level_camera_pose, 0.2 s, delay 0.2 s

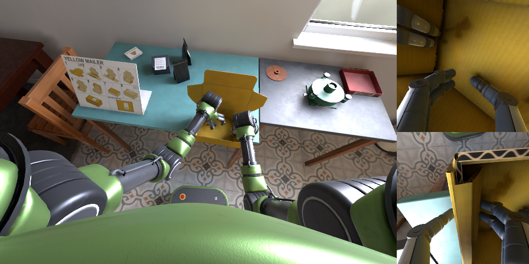R 241 816 375, -10 97 22, -98 -13 15, 41, tips 0 -21 144, 12 39 147, -12 36 146. L 117 813 444, 52 85 6, -85 52 -7, 26, tips 0 22 146, 12 -21 146, -12 -21 147. Base. Camera 1622, 0 90 43, 100 0 0
R560704344490597522402487515041t500500500i500500500m500500500 L529703361552585506415552493026t500500500i500500500m500500500 B500500500

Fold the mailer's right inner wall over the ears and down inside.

R561705344494598521402491516025t500509498i500492499m500491499 L529706361552585506415552493056t500529503
